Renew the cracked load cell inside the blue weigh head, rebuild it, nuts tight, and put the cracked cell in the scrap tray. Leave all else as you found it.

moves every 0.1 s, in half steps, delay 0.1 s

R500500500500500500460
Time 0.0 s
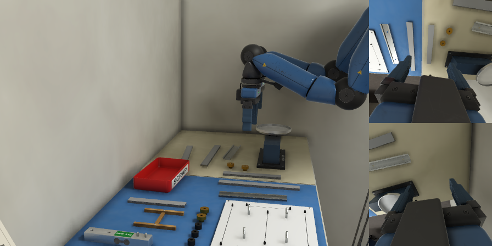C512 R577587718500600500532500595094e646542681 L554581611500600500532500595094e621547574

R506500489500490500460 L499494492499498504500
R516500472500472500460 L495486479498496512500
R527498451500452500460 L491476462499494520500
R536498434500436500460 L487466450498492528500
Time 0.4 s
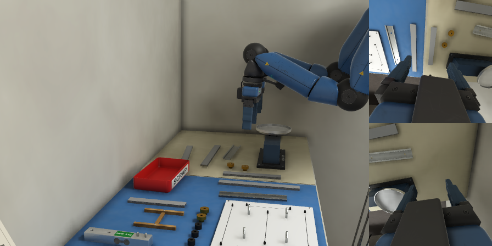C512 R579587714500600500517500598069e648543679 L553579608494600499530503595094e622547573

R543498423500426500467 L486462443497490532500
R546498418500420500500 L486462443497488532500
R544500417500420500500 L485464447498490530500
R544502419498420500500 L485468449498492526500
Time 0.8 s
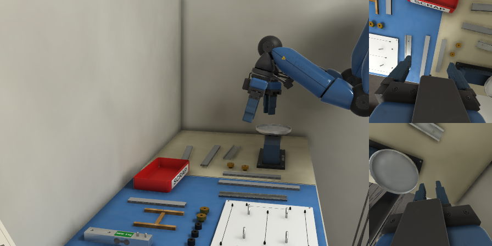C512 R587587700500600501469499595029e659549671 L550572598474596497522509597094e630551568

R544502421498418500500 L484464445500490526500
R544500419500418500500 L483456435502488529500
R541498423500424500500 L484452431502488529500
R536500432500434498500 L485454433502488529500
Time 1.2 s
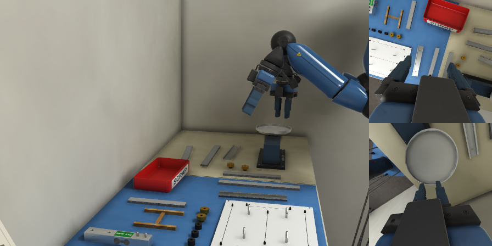C512 R597587682499600500419499559029e671552663 L547563585455589495512512599094e637552563

R527504451498450498500 L486452431504488527500
R516512470498470500500 L483448425504488525500
R508512487498486500500 L481444419507488523500
R503506496 L482442417507488523500
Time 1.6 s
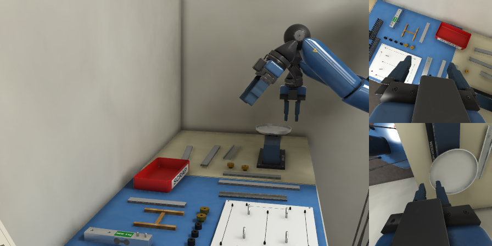C512 R603588670500600500403500523029e679553661 L543551567437577492500510600094e643553560

R500500500500500500500 L484442417507488519500
L486444417508488515500
L488452430508490513500
L491466448507492509500
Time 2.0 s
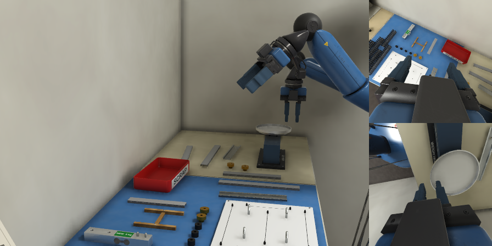C512 R603589670500600500402500522029e679553661 L540539549427568491490503599094e641553558

R500500500 L494480471
L497492490500498502500
L500498500
hold
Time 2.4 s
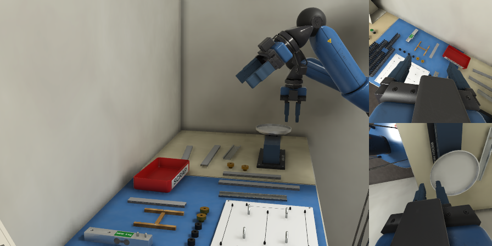C512 R603589670500600500403500522029e679553661 L539535543425566491487500599094e638553556

hold
hold
hold
hold
R498518500
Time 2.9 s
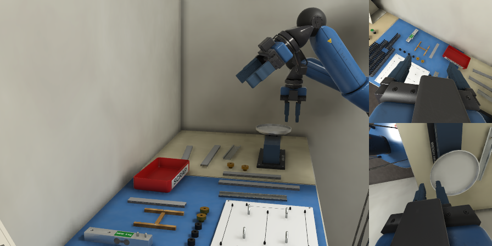C512 R603589670500600500403500522029e679553661 L539535543425566490487500599094e639553556

R498536500
R500540498
R500532498
R500518500
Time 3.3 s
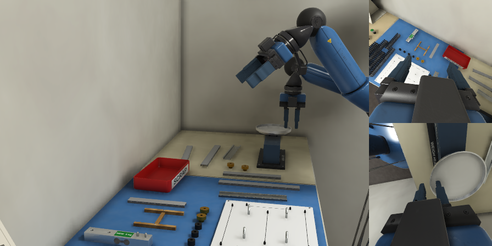C512 R603596670500600500403500522029e680553661 L539535543425566490487500599094e639553556

hold
hold
R500500500500498500472
hold
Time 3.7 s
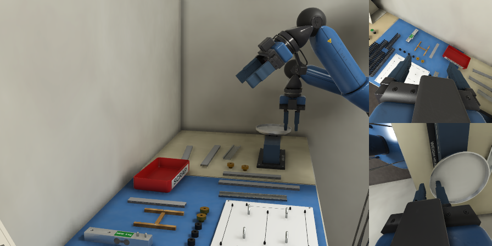C512 R603597670500600500402500522029e681553661 L539535543425566490487500599094e639553556

R500498500500500500500
hold
hold
hold
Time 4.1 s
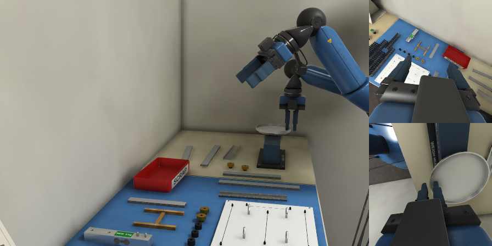C512 R603597670500600500402500522010e681553661 L539535543425566490487500599094e639553556

R500500500
hold
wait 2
R500480500
R500462502
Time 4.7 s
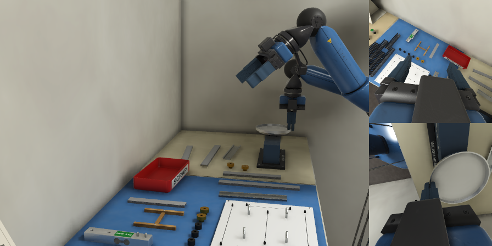C512 R603597670500600500402500522003e681553661 L539535543425566490487500599094e639553556

R495456518
R495460536
R493474562
R490490585502500502500
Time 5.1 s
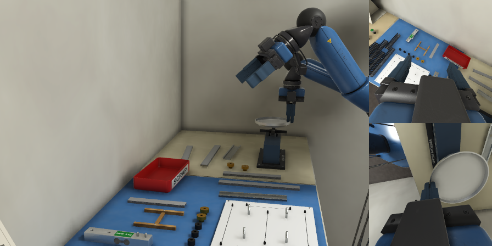C512 R602589674500600500402500522003e678553661 L539535543425566490487500599094e639553556

R486500597
R485504601502500502500
R488516599
R489530593
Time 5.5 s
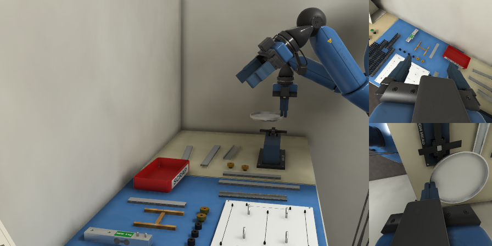C512 R600588691500600499402500522003e671552666 L539535543425566490487500599094e639553556

R489554577
R492576557503500505500
R495588532
R498588514502500502500
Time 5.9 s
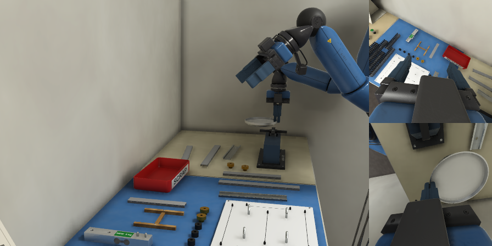C512 R597600711499600500402499522003e667551671 L539535543425566490487500599094e639553556

R499570504
R500548500
R500524498
R500508498
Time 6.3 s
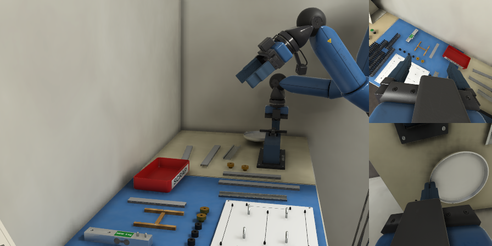C512 R597616713499600500402499522003e666551672 L539535543425566490487500599094e639553556

hold
hold
R500506498
R500516498500500502500
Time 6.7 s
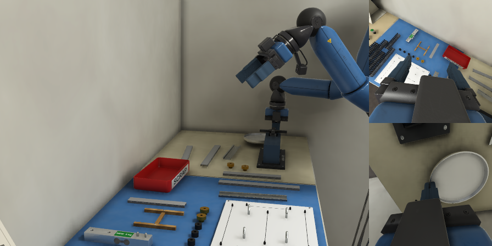C512 R597617713499600500402499522003e666551671 L539535543425566490487500599094e639553556

R500518500
R500512500
R498506500
R500500500
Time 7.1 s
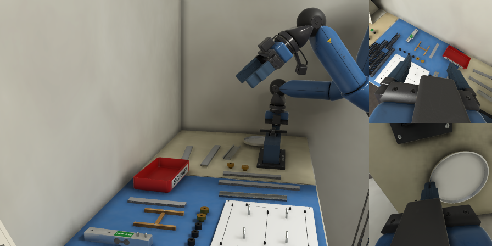C512 R597621713498600500402498522003e666551672 L539535543425566490487500599094e639553556

hold
hold
R500500500500500500517
hold
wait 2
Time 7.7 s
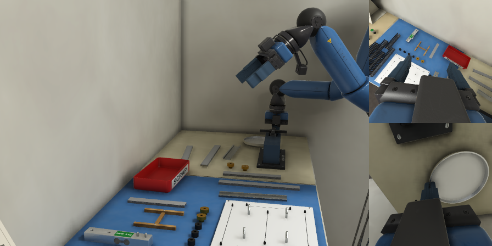C512 R597621713498600500402498522009e666551672 L539535543425566490487500599094e639553556

hold
hold
R500496500
R500476500
R500450498
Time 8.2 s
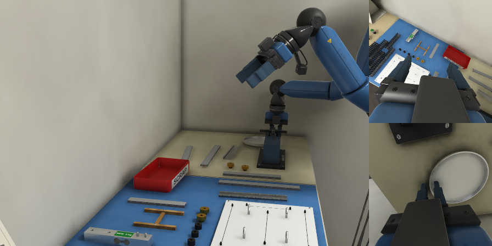C512 R597620713498600500402498522020e666551672 L539535543425566490487500599094e639553556

R499424492
R496408483500500500512
R491410462
R485420439
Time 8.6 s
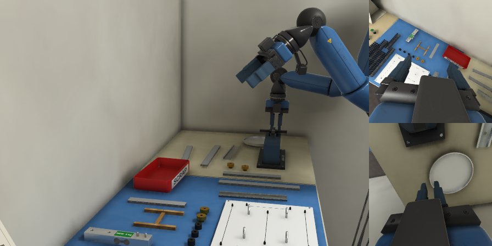C512 R597605711498600501402498522020e667551671 L539535543425566490487500599094e639553556

R478444416
R474468403498500498500
R474486397
R473496395498500498500
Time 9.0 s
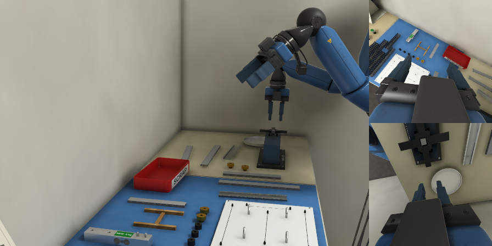C512 R592592694498600501402498522032e667551667 L539535543425566490487500599094e639553556

R474500397
R476500404
R479500422
R486502445
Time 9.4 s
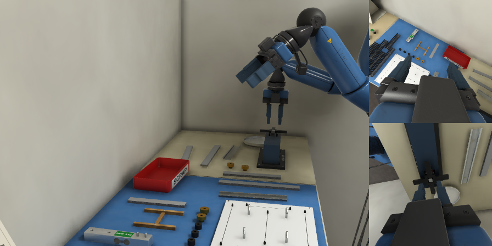C512 R587592675499600501402499522032e665551663 L539535543425566490487500599094e639553556

R494502473
hold
R500498500
hold
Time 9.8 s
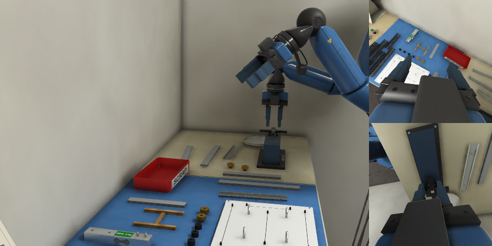C512 R585592665499600500402499522032e663551661 L539535543425566490487500599094e639553556

hold
R500500500500500498500
hold
hold
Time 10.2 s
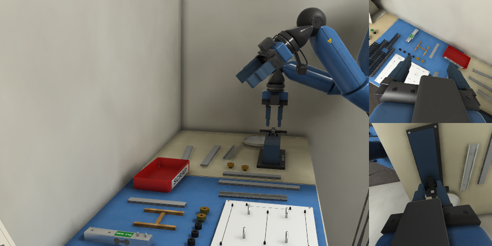C512 R585592665500600500402500522032e663551661 L539535543425566490487500599094e639553556

hold
hold
R500518500
R500536500
R500538500
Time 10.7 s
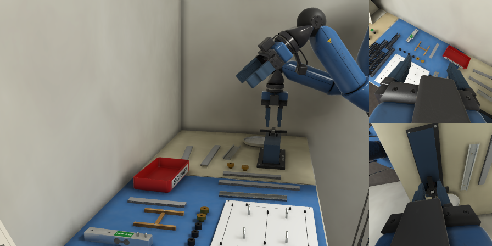C512 R585593665500600500402500522032e663551661 L539535543425566490487500599094e639553556

R500530500
R500516500
hold
hold
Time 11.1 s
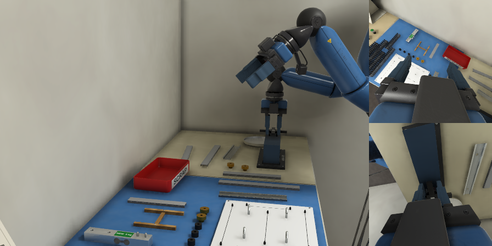C512 R585600665500600500402500522032e664551661 L539535543425566490487500599094e639553556

R502500500500500500468
hold
R500500500
hold
hold
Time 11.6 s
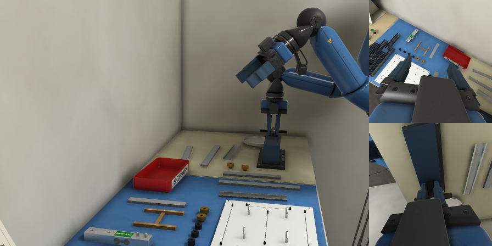C512 R585600665500600500402500522020e664551661 L539535543425566490487500599094e639553556

hold
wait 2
R500480500
R500462502
R498452514
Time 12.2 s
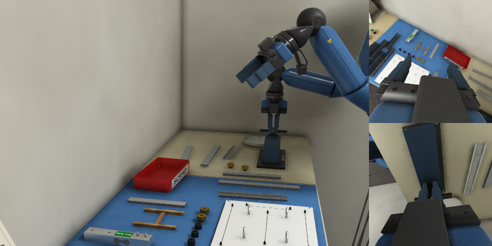C512 R585600665500600500402500522013e664551661 L539535543425566490487500599094e639553556

R496450530
R492464555
R491484577
R489496593
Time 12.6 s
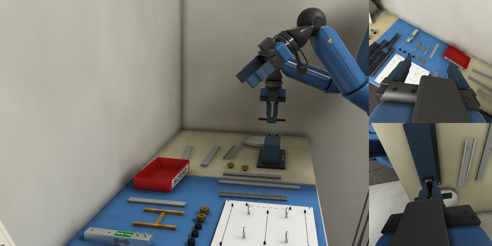C512 R584589672500600500402500522013e661550663 L539535543425566490487500599094e639553556

R488502599
R488514599
R489528593
R489548579
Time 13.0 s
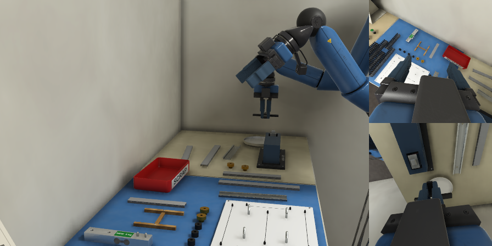C512 R581589690500600499402501522013e655548670 L539535543425566490487500599094e639553556

R491568563
R496582540
R497586518
R499572504
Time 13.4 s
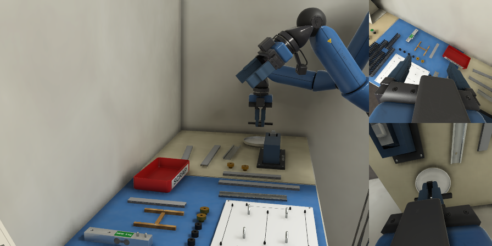C512 R579604707501600499402501522013e652546675 L539535543425566490487500599094e639553556

R500550500
R500524498
R500506498
hold
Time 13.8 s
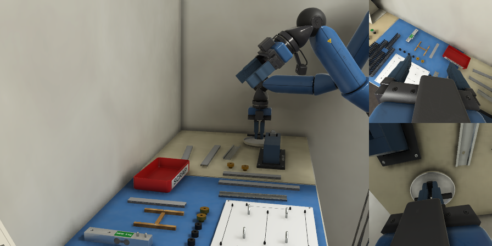C512 R579615708500600500402500522013e651546675 L539535543425566490487500599094e639553556

hold
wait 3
R500514500
R500528500
R500526500
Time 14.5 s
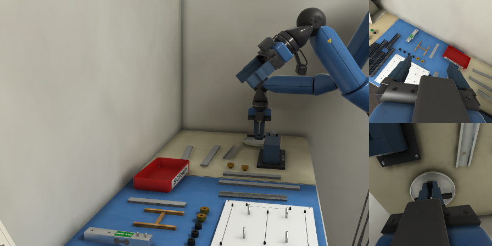C512 R579616708500600500402500522013e651546675 L539535543425566490487500599094e639553556

R500518500502498502500
R500508500
R500502500500500500500
hold
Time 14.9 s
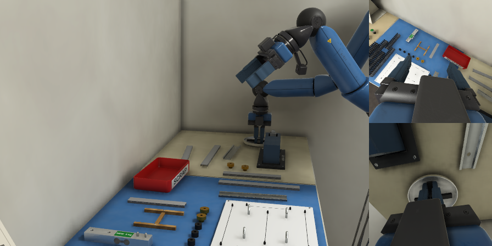C512 R579621708500600501402499521013e651545675 L539535543425566490487500599094e639553556

hold
R500500500500500500515
hold
hold
hold
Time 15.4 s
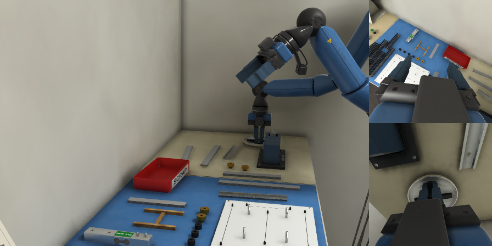C512 R579621708500600501402500521014e650545676 L539535543425566490487500599094e639553556

hold
hold
R500496500
R500478498
R501454496
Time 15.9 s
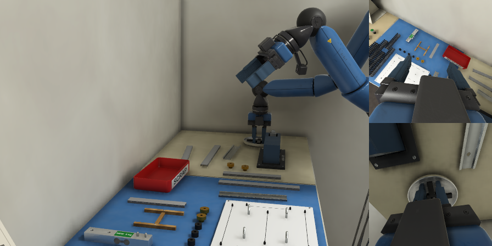C512 R579621708500600501402500521028e651545676 L539535543425566490487500599094e639553556

R501430490
R503416478500500500540
R505420454500500500540
R508434430498500500540
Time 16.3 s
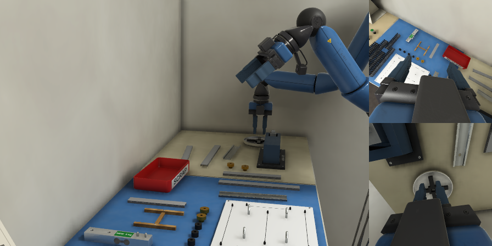C512 R579607705499600501402499521028e653547674 L539535543425566490487500599094e639553556

R509458412498500498540
R510478402500500498540
R511492396500500500540
R511498396
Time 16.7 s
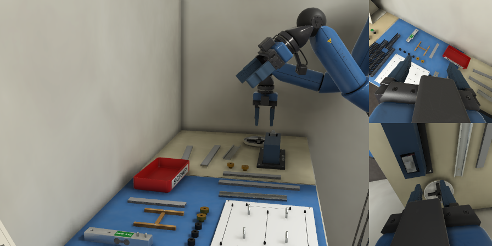C512 R581597688500600501402500521055e658549667 L539535543425566490487500599094e639553556

R508500402
R507500410
R506500428
R505500450
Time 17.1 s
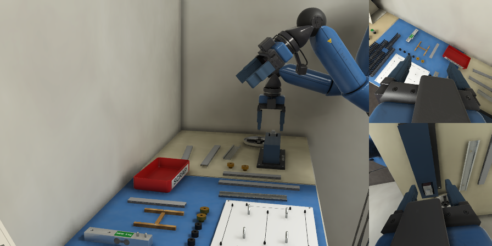C512 R583596666499600501402499521080e662551661 L539535543425566490487500599094e639553556

R504500474
R501500492498502500500
hold
hold
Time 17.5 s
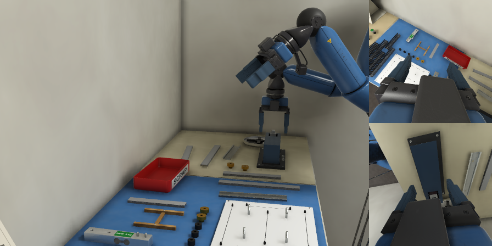C512 R584596659500600500402500522081e663551660 L539535543425566490487500599094e639553556

hold
hold
hold
R500516500
R500534502
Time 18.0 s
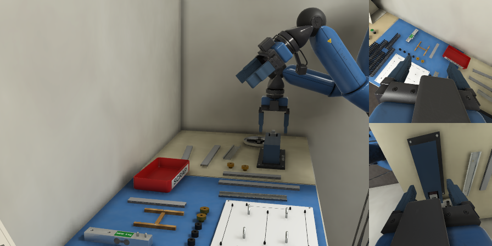C512 R584596659500600500402500522081e663551660 L539535543425566490487500599094e639553556

R502550502
R500558500
R500558500
R500552500
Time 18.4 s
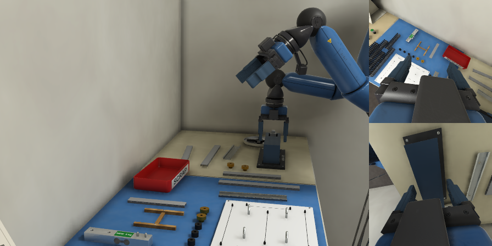C512 R584607659500600500402500522081e663551660 L539535543425566490487500599094e639553556

R502540500
R502528500
R500514500
hold
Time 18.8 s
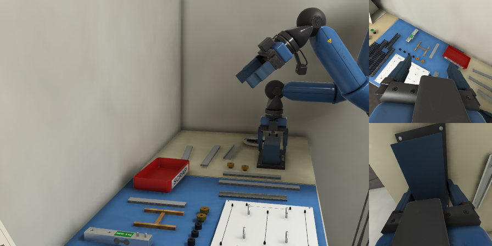C512 R584616659500600500402500522081e664551660 L539535543425566490487500599094e639553556

hold
R500500500500498500460
R502500500500498500460
R500498500500500500460
